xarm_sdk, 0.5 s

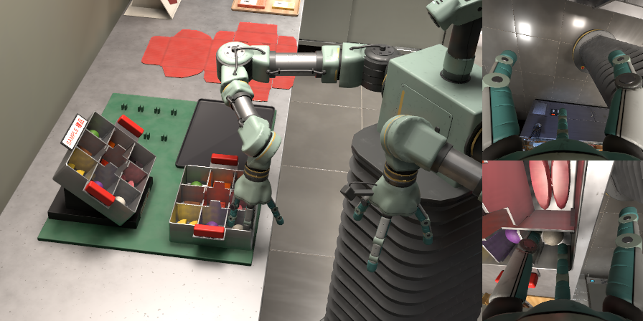R 462 -167 53, 14 3 -99, -35 94 -2, 89, tips 0 -46 158, 82 47 142, -15 9 155. L 419 235 310, 0 0 -100, 0 -100 0, 142, tips 0 82 147, 71 -41 147, -71 -41 147. Base. Camera 1261 944 1259, -46 -66 -59, -84 54 4
right.set_servo_cartesian([462.2, -167.2, 53.2, -178.9, 8.2, -159.5])
right.set_gripper_position(533)
right.move_thumb(0.0, -45.8, 157.6)
right.move_index(81.6, 46.9, 141.8)
right.move_middle(-15.3, 8.8, 155.4)
left.set_servo_cartesian([418.5, 234.7, 310.3, -180.0, 0.1, 0.1])
left.set_gripper_position(850)
left.move_thumb(0.0, 82.0, 146.6)
left.move_index(71.1, -41.0, 146.5)
left.move_middle(-71.1, -41.0, 146.5)
base.move(0.0, 0.0, 0.0)

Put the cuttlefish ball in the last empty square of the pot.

right.set_servo_cartesian([470.7, -166.8, 117.5, -179.4, 4.3, -159.6])
right.set_gripper_position(540)
right.move_thumb(0.0, -47.8, 157.6)
right.move_index(82.1, 47.0, 142.2)
right.move_middle(-15.3, 8.5, 155.3)
left.set_servo_cartesian([418.3, 234.6, 310.4, -179.9, 0.1, 0.1])
